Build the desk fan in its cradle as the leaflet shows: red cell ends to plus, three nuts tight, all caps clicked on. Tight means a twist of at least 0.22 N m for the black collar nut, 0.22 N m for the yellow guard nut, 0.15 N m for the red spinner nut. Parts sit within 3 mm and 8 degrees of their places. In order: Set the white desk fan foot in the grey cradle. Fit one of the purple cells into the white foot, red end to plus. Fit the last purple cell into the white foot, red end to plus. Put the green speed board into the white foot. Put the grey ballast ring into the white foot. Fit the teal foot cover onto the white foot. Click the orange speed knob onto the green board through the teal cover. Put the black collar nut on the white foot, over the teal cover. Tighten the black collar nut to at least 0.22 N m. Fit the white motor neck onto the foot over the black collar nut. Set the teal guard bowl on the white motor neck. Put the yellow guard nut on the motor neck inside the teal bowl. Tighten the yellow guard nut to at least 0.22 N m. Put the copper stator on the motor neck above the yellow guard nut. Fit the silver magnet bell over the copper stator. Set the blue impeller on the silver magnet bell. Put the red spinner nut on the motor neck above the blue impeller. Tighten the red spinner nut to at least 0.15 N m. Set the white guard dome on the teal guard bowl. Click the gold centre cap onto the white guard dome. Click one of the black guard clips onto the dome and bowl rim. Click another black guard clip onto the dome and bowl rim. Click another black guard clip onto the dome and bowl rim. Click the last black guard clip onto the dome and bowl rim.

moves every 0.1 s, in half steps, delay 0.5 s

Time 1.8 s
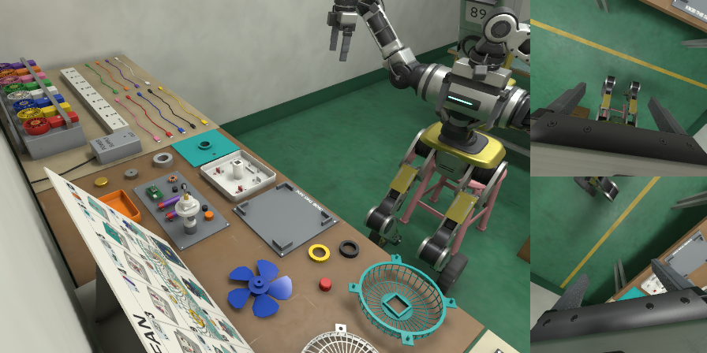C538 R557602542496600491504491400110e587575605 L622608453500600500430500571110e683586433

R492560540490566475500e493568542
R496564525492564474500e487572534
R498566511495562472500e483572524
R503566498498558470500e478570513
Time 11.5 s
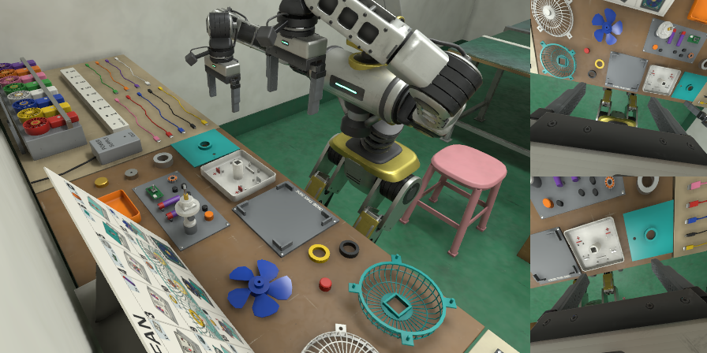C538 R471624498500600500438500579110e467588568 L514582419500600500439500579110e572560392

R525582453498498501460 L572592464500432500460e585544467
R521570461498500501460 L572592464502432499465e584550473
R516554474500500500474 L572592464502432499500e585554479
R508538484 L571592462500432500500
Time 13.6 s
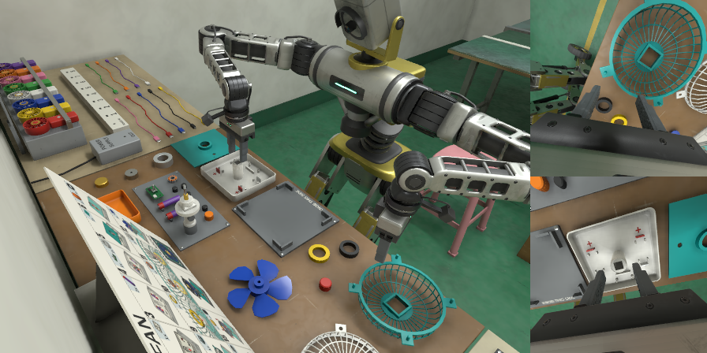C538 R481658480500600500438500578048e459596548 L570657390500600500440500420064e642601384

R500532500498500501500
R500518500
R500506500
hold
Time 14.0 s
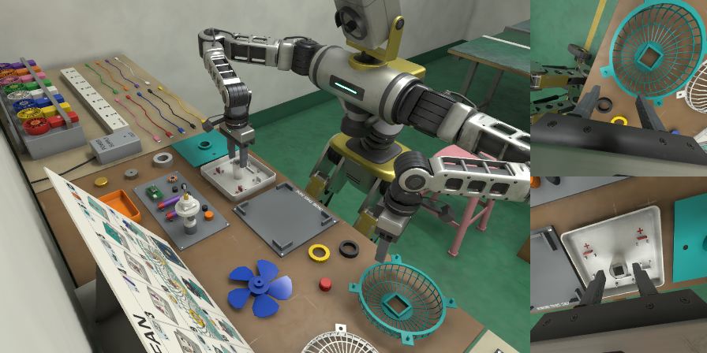C538 R481665480500600501438500578048e459598547 L570657390500600500440500420064e642601384

R500500500500500500460
R500500500500500500460
R500500500500500500466
hold
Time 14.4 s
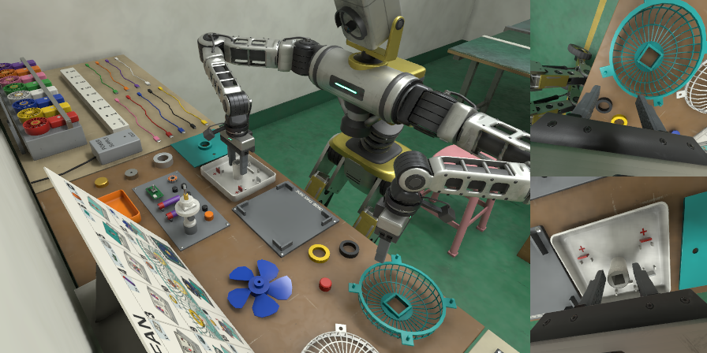C538 R481670480500600500438500578048e459601547 L570657390500600500440500420064e642601384

hold
hold
R502478496
R507460490
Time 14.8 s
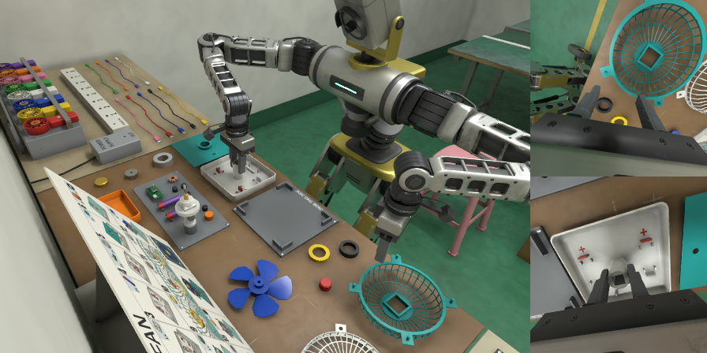C538 R481670480500600500438500578031e459601547 L570657390500600500440500420064e642601384

R522456469
R535464453500502500500
R541476444e496482425
R543488443e499486425
R552494431e504494409
R562496417500502500500e511496394
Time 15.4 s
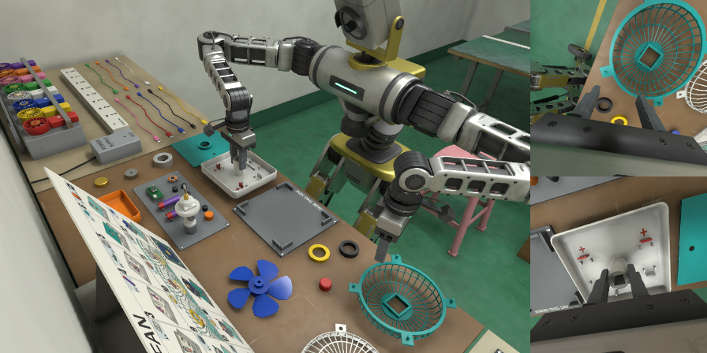C538 R482666479500600500438500578031e458600546 L570657390500600500440500420064e642601384

R571496406
R574496401497504500500
R574496404
R566500414
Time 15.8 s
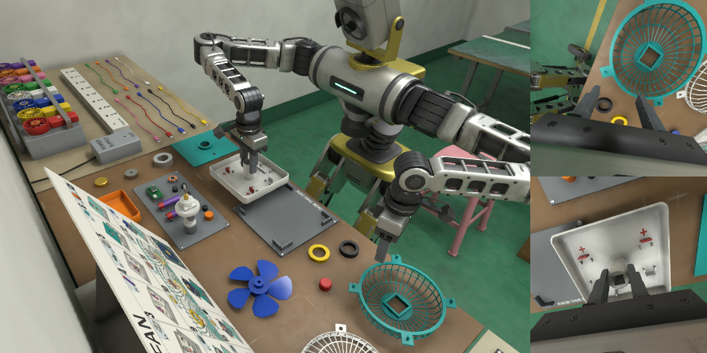C538 R491661466500600500438500579031e458597531 L570657390500600500440500420064e642602384

R548506437
R528510460
R512508482
R504504495500502500500
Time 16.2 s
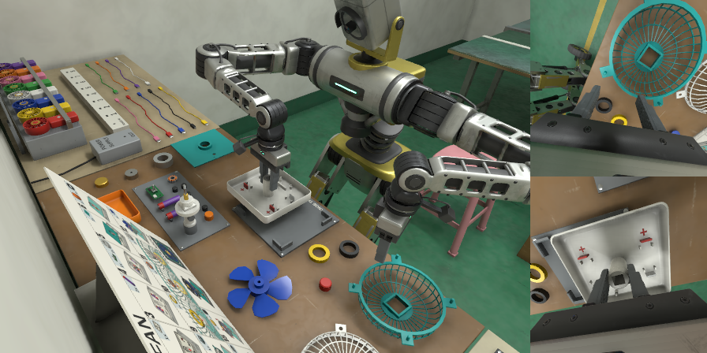C538 R505660449500600500440499580031e463596507 L570657390500600500440500420064e642601384

hold
R498498501500500500500
R498498501
R498500504
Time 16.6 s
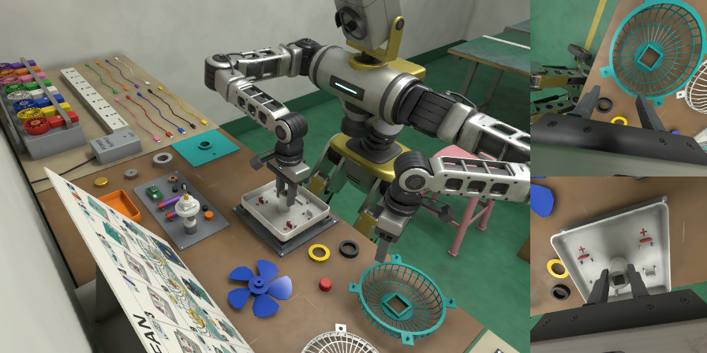C538 R515661435500600500440500580031e471598491 L570657390500600500440500420064e642601384

R497504507
R499506508
R499506508
R497506510
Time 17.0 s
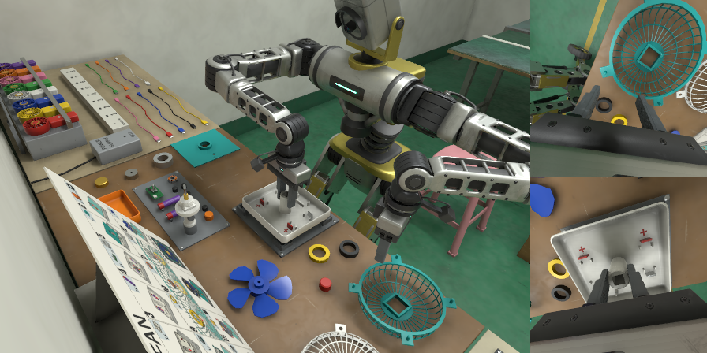C538 R516662434500600500441500580031e471598490 L570657390500600500440500420064e642601384

R497506510
R499506506
R500508503
R500510500
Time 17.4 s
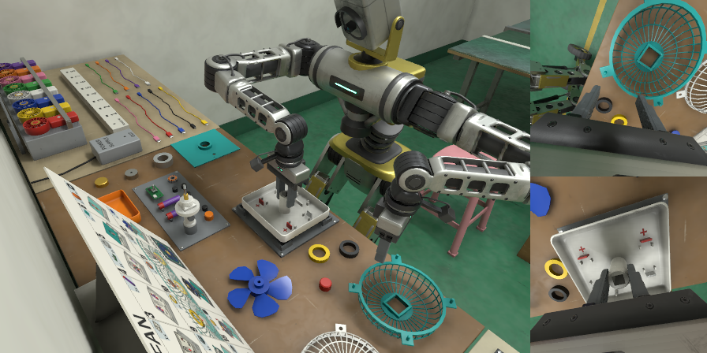C538 R516663435500600499441500580031e471599491 L570657390500600500440500420064e642601384

R500510500
R500508500
R500508500
R500506500
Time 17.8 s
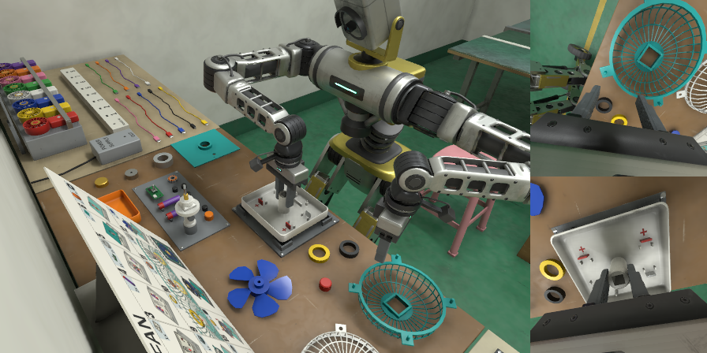C538 R515665437500600499441500580031e470599493 L570657390500600500440500420064e642601384

R500504500
R500504500
R500504500
hold
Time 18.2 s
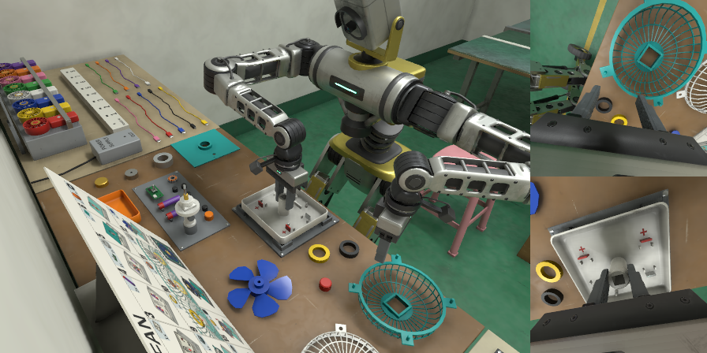C538 R515667437500600500441500580031e470601492 L570657390500600500440500420064e642601384

hold
R500500500
R500500500500500500514
R500500500500500500509
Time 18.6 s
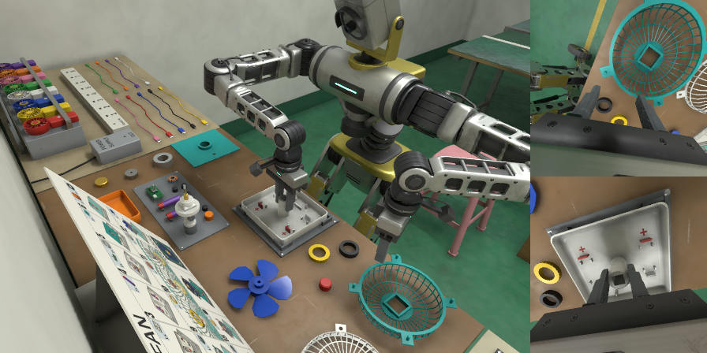C538 R515668437500600500441500580031e470601492 L570657390500600500440500420064e642601384

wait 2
R500496500
R500476500
R497456500
R488450501
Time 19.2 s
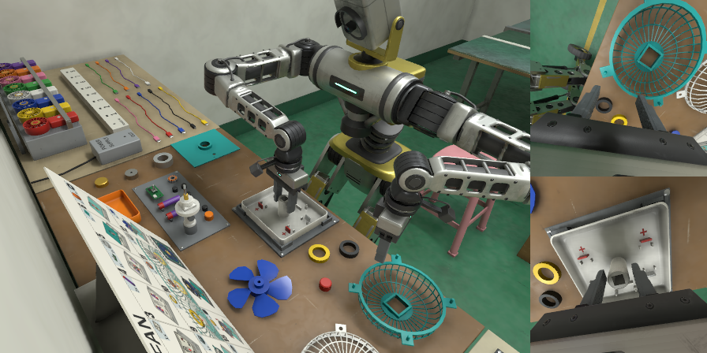C538 R515668437499600500441500580044e470601492 L570657390500600500440500420064e642601384

R473456504
R455474505
R439494507500498500500
R436504506
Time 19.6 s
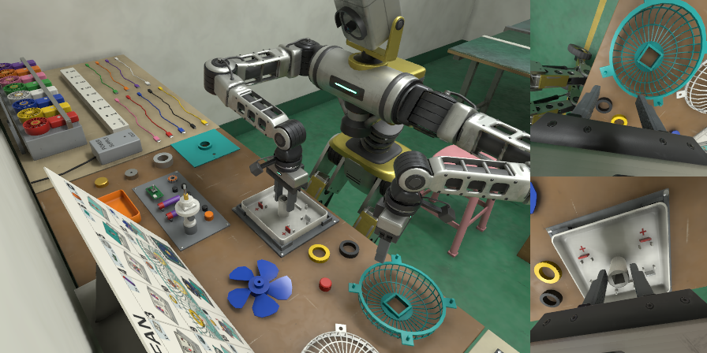C538 R515666437500600500441500580040e470600492 L570657390500600500440500420064e642601384

R436506506500498500494
R431508507
R421508509
R402510510500498500500
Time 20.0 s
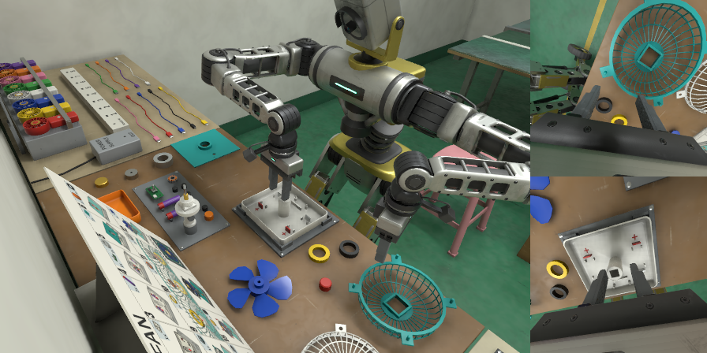C538 R510657438499600500441500580040e468596496 L570657390500600500440500420064e642601384

R386512512
R377514513500498500500
R374512513500498500500
R374512513500498500500
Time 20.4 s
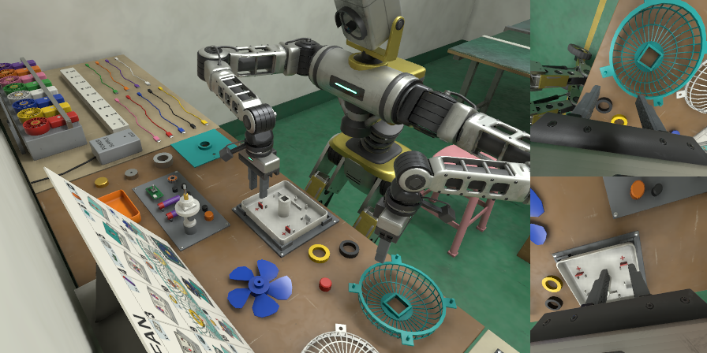C538 R496658439500600500439500580034e464597504 L570657390500600500440500420064e642601384

R377512513500498500500
R384512513
R396512509498498501500
R426514506
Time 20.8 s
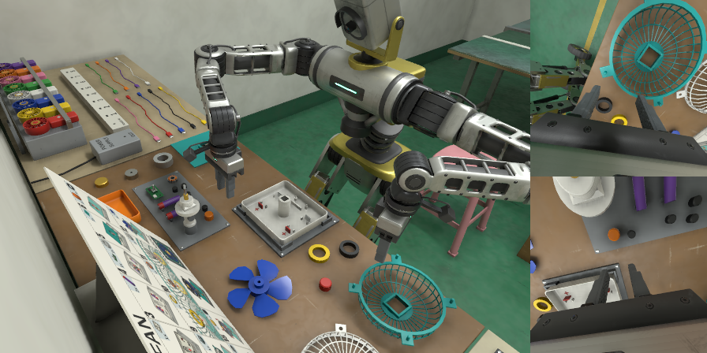C538 R472661441500600500438500579034e461599512 L570657390500600500440500420064e642601384

R455518502500498503500
R480512499
hold
hold
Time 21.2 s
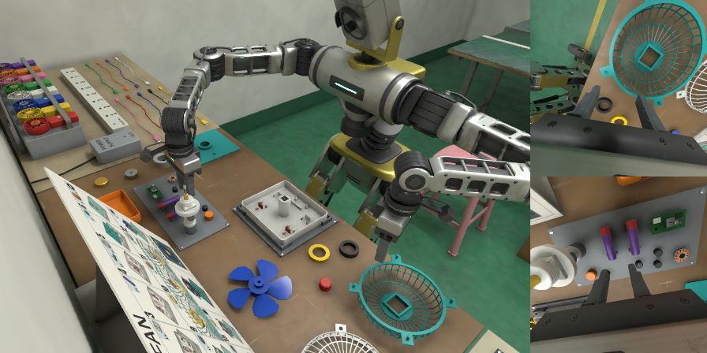C538 R449663444501600500438501578034e460602515 L570657390500600500440500420064e642601384

R502500499500500500500
hold
R500502500
R504518502500502500500
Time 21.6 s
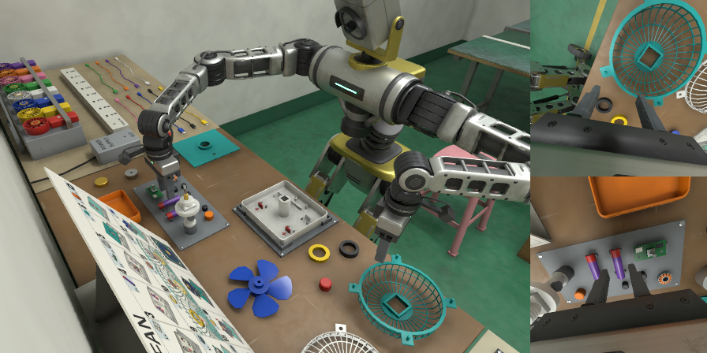C538 R435667445500600500436500577034e461604512 L570657390500600500440500420064e642601384

R507536503500504500500
R507544503
R503540500500502500500
R501524502
R500508500
